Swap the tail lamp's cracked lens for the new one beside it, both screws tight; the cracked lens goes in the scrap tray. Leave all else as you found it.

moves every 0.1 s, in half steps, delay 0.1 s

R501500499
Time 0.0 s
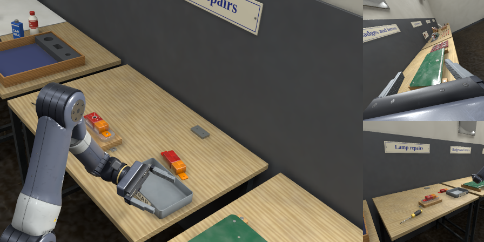C535 R509730487589507454454521414110e441651479

R501496499
R500484497e500484500
R500468497e501468501
R499456499e499458499
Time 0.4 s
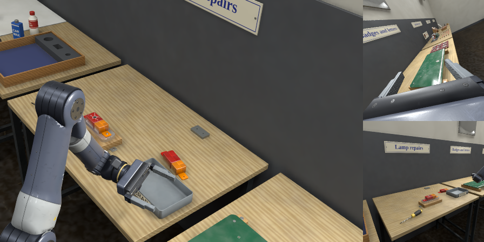C535 R509727487589507454454520414110e441647479

R500446500e495452490
R501452499e498456493
R500460497e500460500
R500460497e500460500
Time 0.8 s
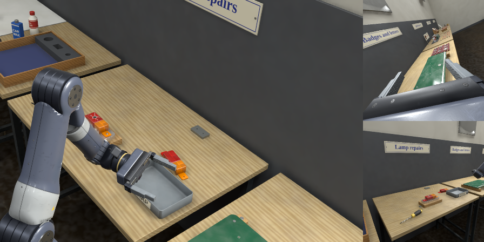C535 R508715487589507454454520414110e441637478

R500460497e500460500
R501462499e501460501
R501460499e501460501
R501460499e500460503
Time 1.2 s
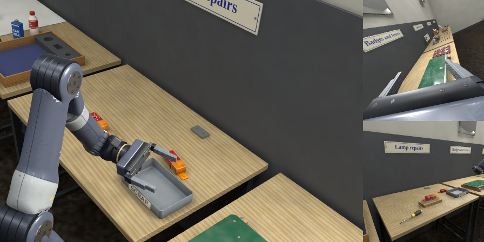C535 R509707487589507454454520414110e441628478

R500470497e505464510
R500486497e504480511
hold
hold
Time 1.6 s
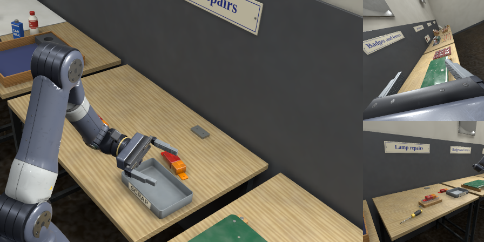C535 R509704487589507454454520414110e441624479

hold
hold
hold
B502504500
B507513499
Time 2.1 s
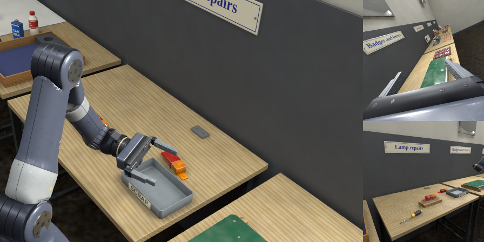C535 R509704487589507454454520414110e441624480

R499498501 B514524498
B520535497
B525543496
B528549496
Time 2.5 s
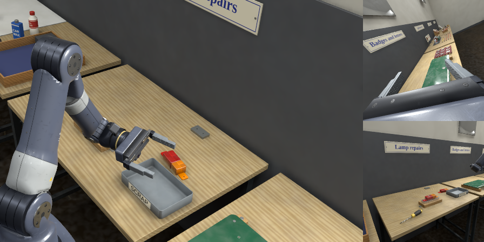C535 R506703499588507454453521414110e438624495

B530552496
B531553495
B531552495
B528548496
